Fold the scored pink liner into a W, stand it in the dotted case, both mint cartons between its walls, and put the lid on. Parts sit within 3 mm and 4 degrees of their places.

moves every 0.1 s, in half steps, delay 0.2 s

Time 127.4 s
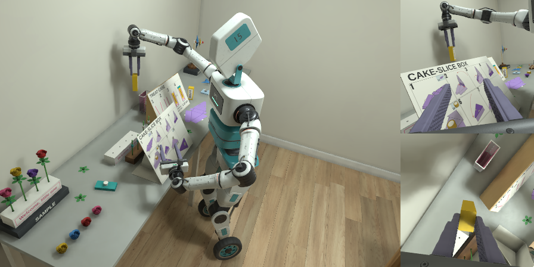C535 R420703689500600499600500504030e488661711 L483737556473493596596500528064e566707479

R510556585503528499500
R511568579503528499500
R510574572500528500500
R508570560500526500500
R506560546500522500500
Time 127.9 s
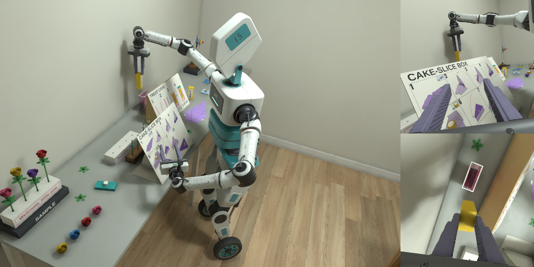C535 R422717712500600500597500477030e495669723 L483737556472493596596500528064e566707479

R503544528500514500500
R502528516502510501500
R501514507
hold
hold
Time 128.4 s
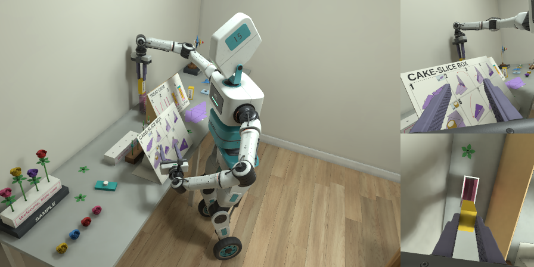C535 R423730722500600500592500462030e497674727 L483737556472493596596500528064e566707479

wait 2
R501500503
R503504508
R507508514
R508514517
R505522513
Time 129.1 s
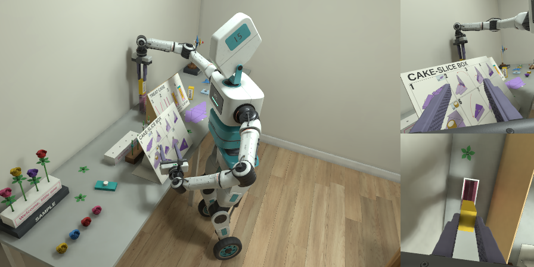C535 R424731723500600500592500462030e498675728 L483737556472493596596500528064e566707479

R502534505
R501546503
R501558503
R502568501
R500572500
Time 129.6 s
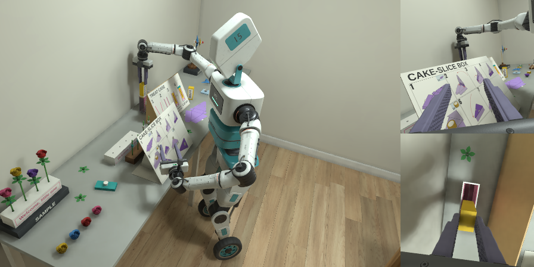C535 R425741725500600500592500462030e500678730 L483737556472493596596500528064e566707479

R500568500
R500558500e500508500
R500540500497500501500
R498520499
R500508500
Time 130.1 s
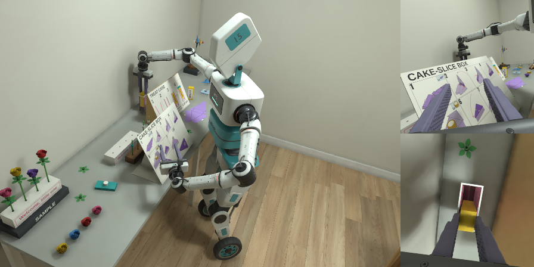C535 R425758725500600500592500462030e499682731 L483737556472493596596500528064e567707479

R500502500
hold
hold
R500498500500500500507
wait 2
R500500500
hold
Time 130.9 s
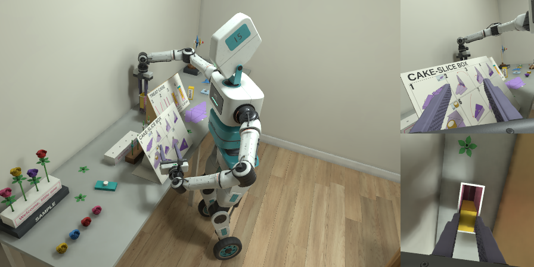C535 R425759725500600499592500462037e499683731 L483737556472493596596500528064e567707479

hold
R500500500500500500471
hold
hold
hold
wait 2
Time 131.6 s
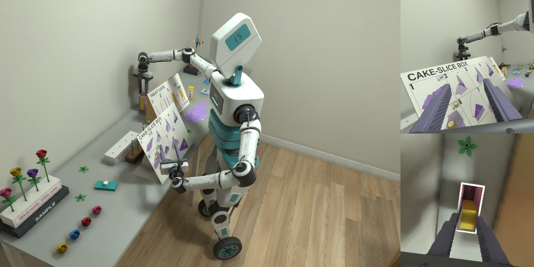C535 R425759725500600499592500462010e499683731 L483737556473493596596500528064e567707479

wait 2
R500504500
R500512500
R500516500
R500512500
R500506500
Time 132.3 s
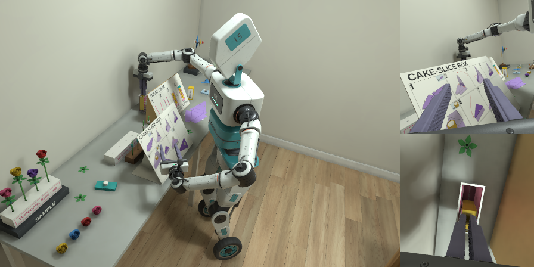C535 R425761725500600499592500462007e499683731 L483737556473493596596500528064e567707479

hold
hold
R500494500
R502486501
R504474506501498498500
R508466512501494498500
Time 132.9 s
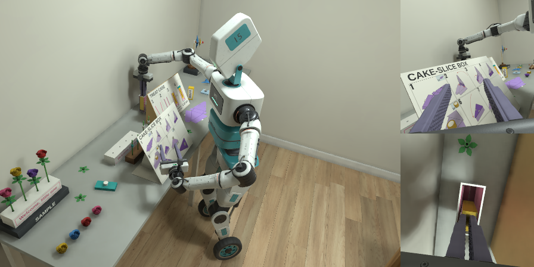C535 R425761725500600499592500462007e499683731 L483737556472493596596500528064e567707479

R514464528500486500500
R526466546500480500540
R535472565500474500540
R542478578500466500540
R546484584500464500533
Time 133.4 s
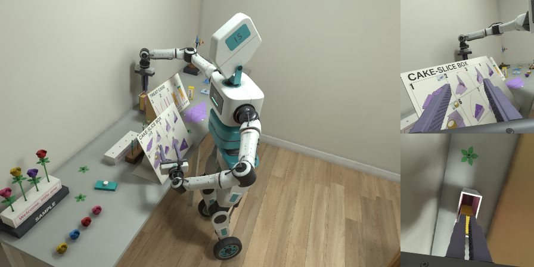C535 R429752733500600500596500473007e505683735 L483737556473493596596500528064e567707479

R549486583500464500500
R548490580500462500500
R546494579503462499500
R545496577503462499500
R546496575500462500500
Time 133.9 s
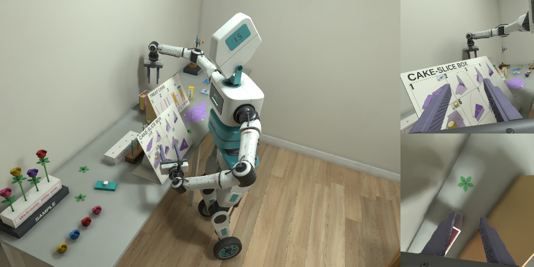C535 R443748758500600500599500511048e515687741 L483737556473493596596500528064e567707479

R546496575500462500500
R546496575501462498500
R547498571503462499500
R553500569502462501500
R558502567500462500500
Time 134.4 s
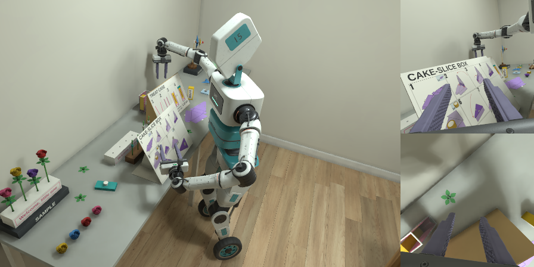C535 R454747777500600499591500542048e520690743 L483737556472493596596500528064e567707479

R559506563501462498500
R563508556503462499500
R567512547502462501500
R570516531500464500500e545538507
R571518512501462498500
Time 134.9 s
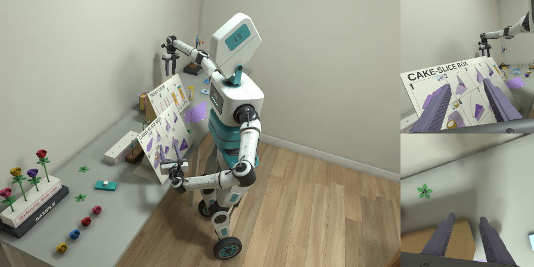C535 R470748794500600500570500571048e526693745 L483737556472493596596500528064e567707479

R572522490501462498500
R579526474501464498500e598550500
R582528464500464500500e611530496
R581528459500464500500e611512492
R571526459498466499500e600494487
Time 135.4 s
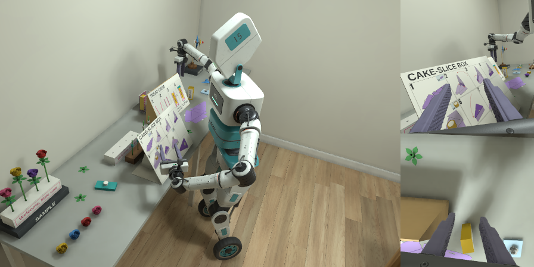C535 R493755792500600501538499593048e550706746 L483737556473493596596500528064e566707479

R558524462498472499500e580484487
R541518472497482501500e558484488
R526512481497488501500e534492491
Re512496497
R503502497
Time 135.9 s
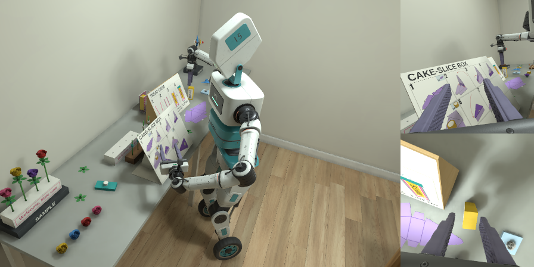C535 R507760784500600501516499599048e570704742 L483737556473493596596500528064e566707479

hold
hold
R502506505500500500495
R502512510500502500500
R502522514
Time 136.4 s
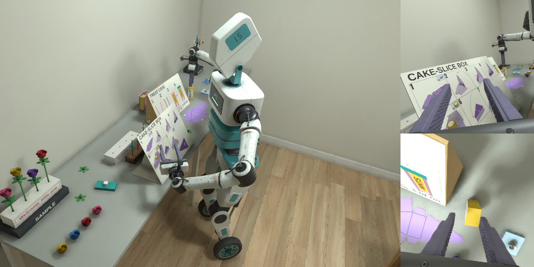C535 R508761784500600500515500599048e570704742 L483737556472493596596500528064e566707479

R502530514500502500500
R502528510
R500520504
hold
R500504500500500500486
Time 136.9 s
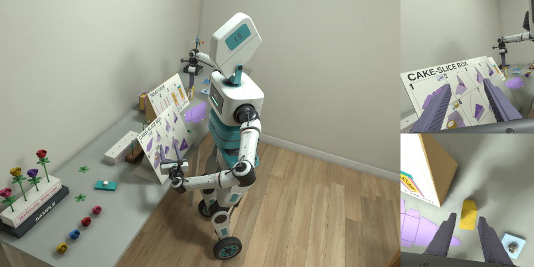C535 R509767787500600500517500599043e569704743 L483737556473493596596500528064e566707479

hold
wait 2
R500498500
R500492500
R493480501500498500500
R482468505500494500500
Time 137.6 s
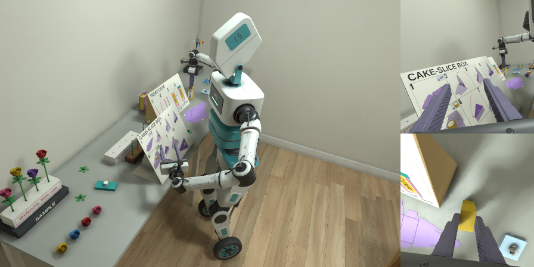C535 R509767787500600500517500599030e569704743 L483737556472493596596500528064e566707479

R465460511500486500500e461488514
R446456518501480498500e443482516
R427456527501474498500e418476518
R414460532500468500500
R407466533500464500500
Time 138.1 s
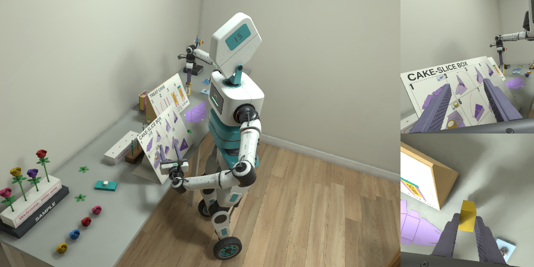C535 R497757791501600500502500600030e556699746 L483737556472493596596500528064e566707479

R406468531502464501500
R407468513502464501500
R409470493502464501500
R415468469502464501500
R422466448503464499500
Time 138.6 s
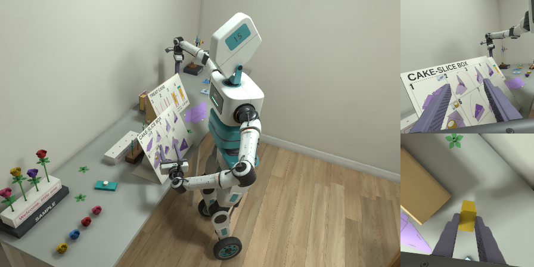C535 R471747795500600499468501595030e526690744 L483737556472493596596500528064e566707479

R429464434503464499500
R433462424502464501500
R438462418499464502500
R439462414499464502500
R442464413500464500500
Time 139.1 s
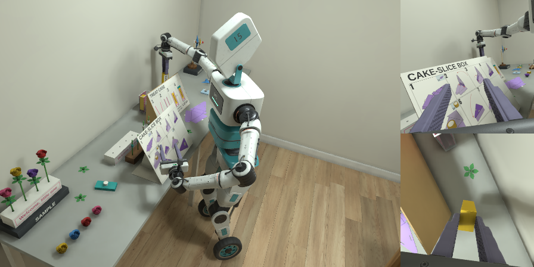C535 R452738776500600501438500578030e517688741 L483737556473493596596500528064e566707479

R442466413498464499500
R445474412498464499500
R447484411500466500500e465484480
R453494418500468500500
R461498430498474499500
